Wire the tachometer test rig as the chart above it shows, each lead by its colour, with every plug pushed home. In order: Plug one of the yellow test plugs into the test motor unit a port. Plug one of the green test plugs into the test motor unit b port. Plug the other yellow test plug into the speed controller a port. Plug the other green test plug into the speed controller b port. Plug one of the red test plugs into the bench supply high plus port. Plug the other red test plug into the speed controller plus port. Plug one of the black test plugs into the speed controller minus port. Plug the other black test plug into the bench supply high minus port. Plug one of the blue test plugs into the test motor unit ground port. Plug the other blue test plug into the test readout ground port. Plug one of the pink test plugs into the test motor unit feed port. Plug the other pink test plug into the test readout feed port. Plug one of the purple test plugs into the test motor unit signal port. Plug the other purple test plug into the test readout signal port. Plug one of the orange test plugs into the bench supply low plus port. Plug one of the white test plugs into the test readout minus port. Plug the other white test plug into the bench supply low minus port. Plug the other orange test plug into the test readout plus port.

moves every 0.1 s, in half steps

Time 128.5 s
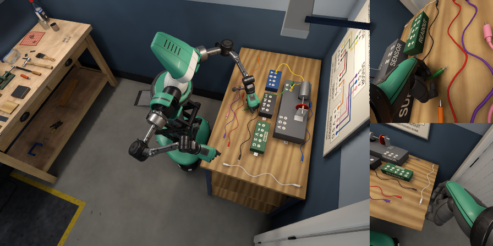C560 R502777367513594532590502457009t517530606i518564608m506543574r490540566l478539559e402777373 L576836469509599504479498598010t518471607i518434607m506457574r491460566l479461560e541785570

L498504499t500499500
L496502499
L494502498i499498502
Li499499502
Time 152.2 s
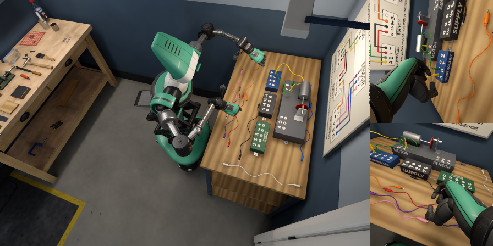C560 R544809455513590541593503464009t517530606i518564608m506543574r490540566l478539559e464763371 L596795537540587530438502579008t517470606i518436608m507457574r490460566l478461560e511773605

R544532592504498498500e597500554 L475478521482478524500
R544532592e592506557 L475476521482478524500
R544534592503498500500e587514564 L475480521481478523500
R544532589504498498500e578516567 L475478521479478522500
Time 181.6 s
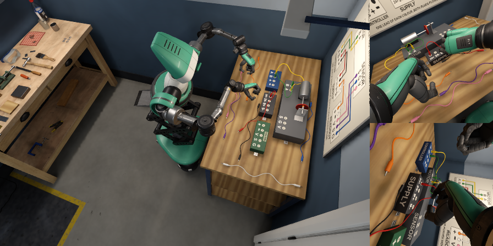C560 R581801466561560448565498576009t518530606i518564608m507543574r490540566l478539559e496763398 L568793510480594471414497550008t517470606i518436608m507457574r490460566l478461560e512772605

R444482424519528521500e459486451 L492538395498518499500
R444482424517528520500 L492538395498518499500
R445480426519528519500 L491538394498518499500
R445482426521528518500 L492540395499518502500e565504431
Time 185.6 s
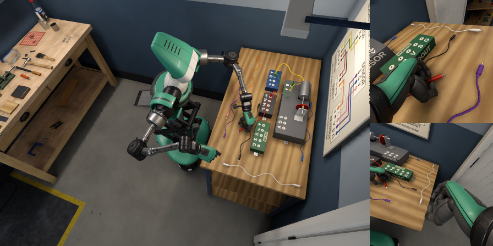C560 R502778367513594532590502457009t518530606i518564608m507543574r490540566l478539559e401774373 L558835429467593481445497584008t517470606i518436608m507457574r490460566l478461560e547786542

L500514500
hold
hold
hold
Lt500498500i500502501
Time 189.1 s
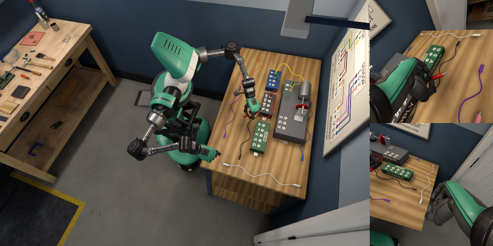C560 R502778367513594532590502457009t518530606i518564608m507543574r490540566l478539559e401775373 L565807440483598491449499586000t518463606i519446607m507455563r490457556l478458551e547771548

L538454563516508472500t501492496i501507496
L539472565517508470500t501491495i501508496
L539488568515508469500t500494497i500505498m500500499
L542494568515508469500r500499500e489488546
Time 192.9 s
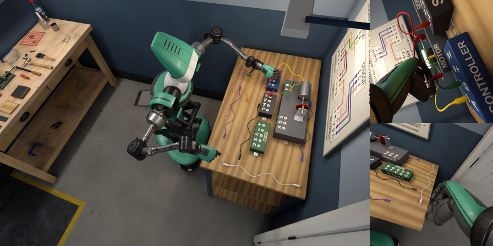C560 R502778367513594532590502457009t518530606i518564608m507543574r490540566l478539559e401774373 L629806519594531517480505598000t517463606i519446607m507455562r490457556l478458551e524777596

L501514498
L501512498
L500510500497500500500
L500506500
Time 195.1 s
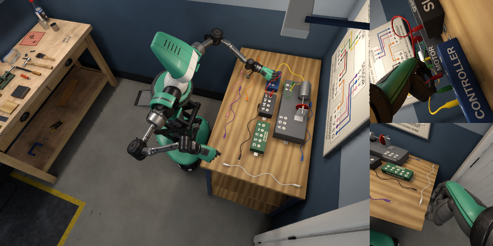C560 R502778367513594532590502457009t518530606i518564608m507543574r490540566l478539559e401774373 L629812519594531517480506598000t517463606i519446607m507455562r490457556l478458551e524779595

L500502500
hold
hold
Lt501493497i501505497
Lt501492496i501507497
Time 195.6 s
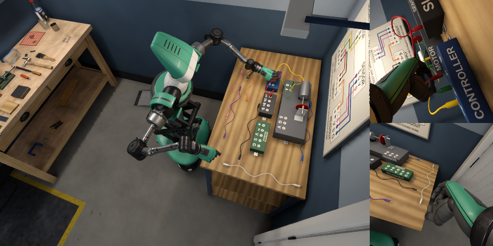C560 R502778367513594532590502457009t518530606i518564608m507543574r490540566l478539559e401774373 L629812519594531517480506598000t517463606i519446607m507455562r490457556l478458551e524779595

Lt501491496i501508496
Lt501490495i501509495
Lt501491495i501507496
Lt501494497i501505498
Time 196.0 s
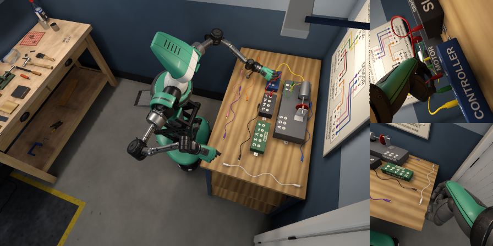C560 R502778367513594532590502457009t518530606i518564608m507543574r490540566l478539559e401774373 L629812519594531517480506598000t517463606i519446607m507455562r490457556l478458551e524779595

L496500499
L490500500
L487502501
L488504499t502492496i501507496
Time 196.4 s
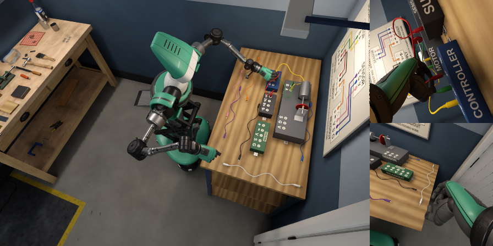C560 R502778367513594532590502457009t518530606i518564608m507543574r490540566l478539559e401774373 L627812519594531517480506598000t516463607i519446608m507455562r490457556l478458551e523779596

L493510500500500503500t502491495
L498514499t502490495i502509495
L500518500499500504500t502489494i502510494
L498522499501500506500t502488493i502511493
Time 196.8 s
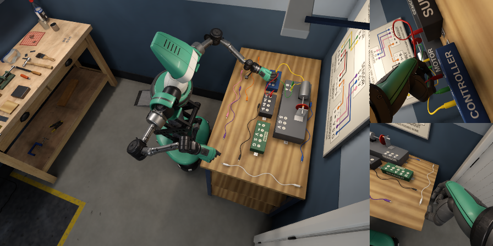C560 R502778367513594532590502457009t518530606i518564608m507543574r490540566l478539559e401774373 L626814518593532517480506598000t516463607i520446608m507455562r490457556l478458551e523780596

L499528502502500507500
L500534503501500508500
L500540503501500508500
L499546504501500508500
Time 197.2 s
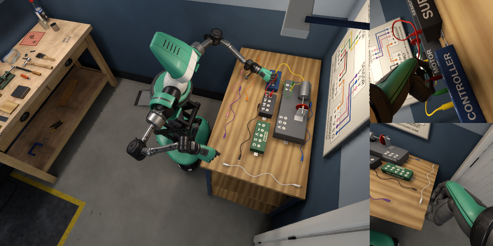C560 R501778366513594532590502457009t518530606i518564608m507543574r490540566l478539559e401774373 L626816518592536517480505598000t512463606i521445609m507455562r490457556l478458551e524780595

hold
L500524503
L500508503
L500492503
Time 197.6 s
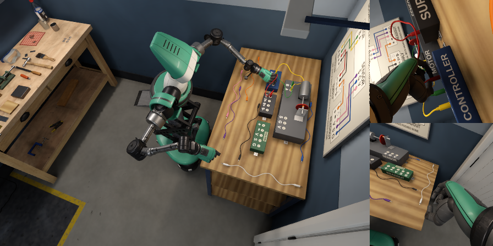C560 R501778366513594532590502457009t518530606i518564608m507543574r490540566l478539559e401774373 L626817518591537517480505598000t510463606i521445609m507455562r490457556l478458551e524780595

L500488503
hold
Lt505491496i499509495
Lt505489495i499510494
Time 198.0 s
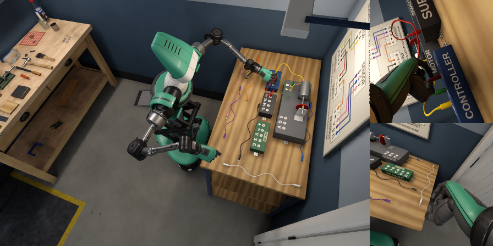C560 R502778367513594532590502457009t518530606i518564608m507543574r490540566l478539559e401774373 L626816519591538517480505598000t514464606i520445609m507455562r490457556l478458551e524779596

Lt505488494i501511493
Lt504489494i502510494
Lt502493497i501506497
Lt502492496i501507496
hold
Lt502495497i501504497m500501503r500501502l500501501
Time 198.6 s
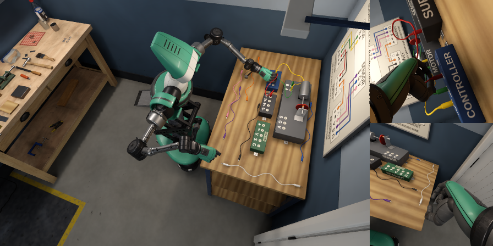C560 R502778367513594532590502457009t518530606i518564608m507543574r490540566l478539559e401774373 L626815519591537517480505598000t516463607i519445608m507455562r490457556l478458551e524779596

Lt502500498i500498498m500502507r500501503l501501503
Lt501504500i499494500m499500508r500502508l501502507
Lt501504500i499494500m499500509r500502507l501501505
Lt501504500i499495500
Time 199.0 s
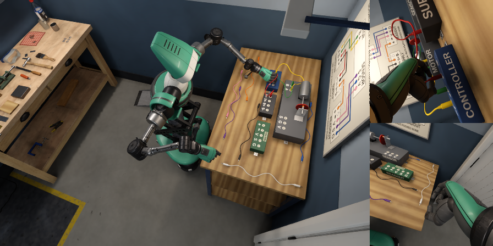C560 R502778367513594532590502457009t518530606i518564608m507543574r490540566l478539559e401774373 L626816519591537517480505598003t517466607i518439608m506456572r490459564l479460557e524779596

Li500498500r500501503l500500502
Lt500501500
L498498499i500501500l500500502
L487494498t500499500
L472486494
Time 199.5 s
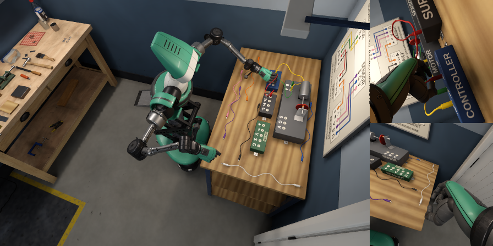C560 R502778367513594532590502457009t518530606i518564608m507543574r490540566l478539559e401774373 L625815518591537517480505598005t517468606i518438608m506456574r490460566l478461559e523779596

L454472489
L440460484499500502500t500503500i500497500
L438446472500496507500
L442436460498492513500
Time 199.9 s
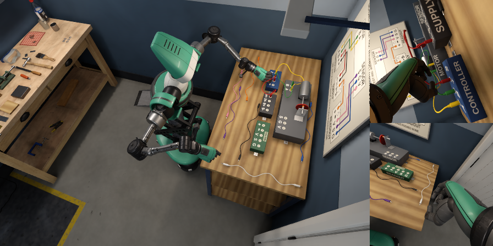C560 R502778367513594532590502457009t518530606i518564608m507543574r490540566l478539559e401774373 L614808515590539518479505598008t518469606i518437608m506456574r490460566l478460559e520777599

L451426445496488519500e529470474
Re503502500 L460426433495486524500e545464459
L463434428496484526500
L463454426493484530500
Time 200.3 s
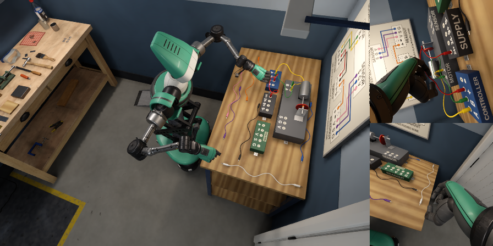C560 R502778367513594532590502457009t518530606i518564608m507543574r490540566l478539559e401775373 L605794502581554524469504595009t517470606i518436608m506456574r490460566l478460559e528770592

L462470420490482530500
L460486419489480529500
L459494418489480529500e546474417
L460496416488480531500e538474417
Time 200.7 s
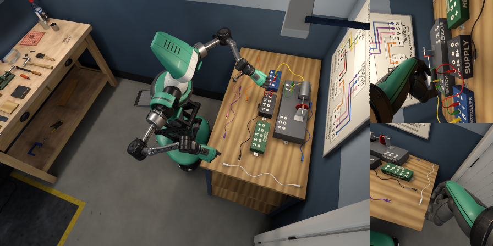C560 R502778367513594532590502457009t518530606i518564608m507543574r490540566l478539559e401775373 L596790485563572529456503590009t517470606i518436608m506456574r490460566l478460559e539765575

L460498416486480529500e532480415
L460498416484480528500e526484417
L459500418483482527500
L459498418483482527500
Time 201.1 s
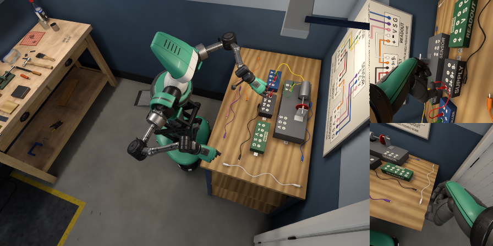C560 R502778367513594532590502457009t518530606i518564608m507543574r490540566l478539559e401775373 L586791467542586528443502582009t517470606i518436608m506456574r490460566l478460559e545761557

L459498418481480526500
L459500418478480526500
L459500418478480526500e503502428
L460500419478480523500e499498430
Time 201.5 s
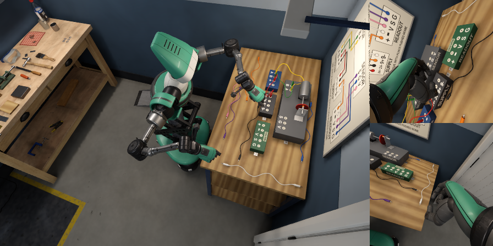C560 R502778367513594532590502457009t518530606i518564608m507543574r490540566l478539559e401775373 L577791449521596519431500573009t517470606i518436608m506456574r490460566l478460559e547762541

L459498418476480522500e496500438
L459498418476482522500
L459498418476482522500
L459500418475480521500
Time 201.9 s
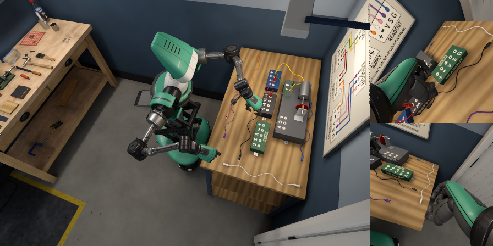C560 R502778367513594532590502457009t518530606i518564608m507543574r490540566l478539559e401775373 L567791431502600504422499562009t517470606i518436608m506456574r490460566l478460559e545763528

L459502418473480520500
L460500419473480517500e486510448
L461508422473480517500e485510452
L461518425474482516500
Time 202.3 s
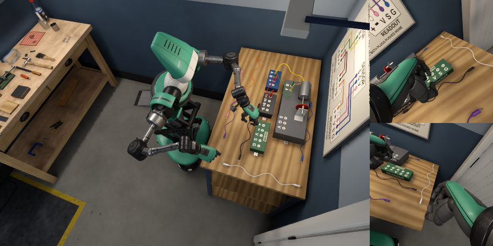C560 R502778367513594532590502457009t518530606i518564608m507543574r490540566l478539559e401775373 L559792413489598485413498550009t517470606i518436608m506456574r490460566l478460559e542765516

L465542432475484514500
L469564440477486511500
L472582447480486510500
L472590450481488509500e489546477
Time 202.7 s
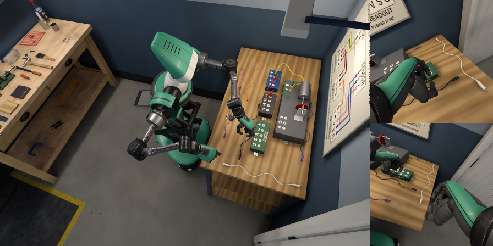C560 R502778367513594532590502457009t518530606i518564608m507543574r490540566l478539559e401775373 L552804399483593468409497540009t517470606i518436608m506456574r490460566l478460559e540774509

L475592457482488507500e490530483
L480586463485490507500e489526482
L486568475489494505500e489528487
L492548487493496502500e493526492
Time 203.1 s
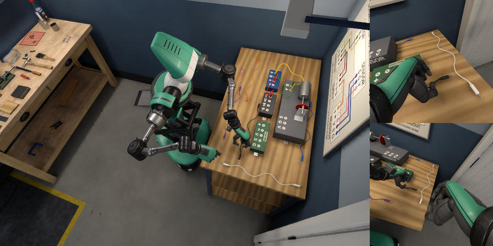C560 R502778366513594532590502457009t518530606i518564608m507543574r490540566l478539559e401775373 L548822390482589457406497534009t517470606i518436608m506456574r490460566l478460559e538780505

L496524495
hold
hold
hold
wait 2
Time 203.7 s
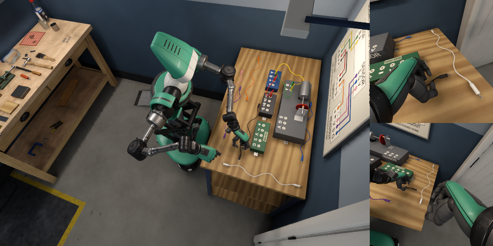C560 R502778367513594532590502457009t518530606i518564608m507543574r490540566l478539559e401775373 L547825390482588456406497533009t517470606i518436608m506456574r490460566l478460559e537782505

L503510490501504498500
L504522478501508498500
L504532468500510500500
L505536466500512500500
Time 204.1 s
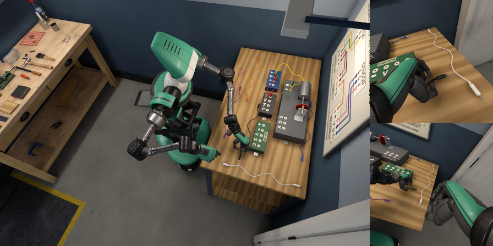C560 R502778367513594532590502457009t518530606i518564608m507543574r490540566l478539559e401775373 L548829386480588457407497538009t517470606i518436608m506456574r490460566l478460559e535784501

L504536474
L502532484498506499500
L500524493
L501518498
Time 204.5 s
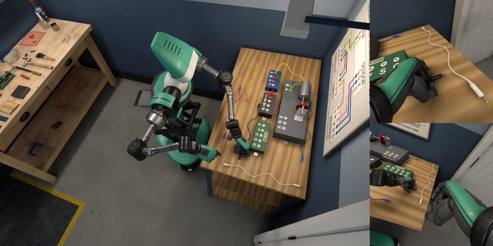C560 R502778366513594532590502457009t518530606i518564608m507543574r490540566l478539559e401775373 L548836382478588458409498542009t517470606i518436608m506456574r490460566l478460559e532788498

hold
hold
Li499500501
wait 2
Lt500495501i500504501
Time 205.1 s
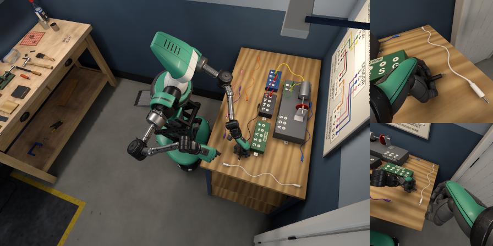C560 R502778367513594532590502457009t518530606i518564608m507543574r490540566l478539559e401775373 L548836382479588458409498542009t518470606i518436607m506456574r490460566l478460559e531788498

hold
L499508502i500505500
Lt499498500i500505500
Li500505500
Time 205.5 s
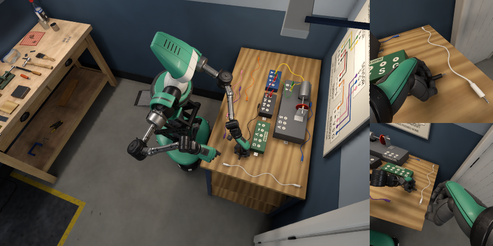C560 R502778367513594532590502457009t518530606i518564608m507543574r490540566l478539559e401775373 L548836382479588458409498542002t518466606i518441607m506456574r490460566l478460559e531788498

Lt499499500
Lt499498500i500504501
Lt499501500i500501500
Lt500497498i501503498m500500499r500500499l501500499
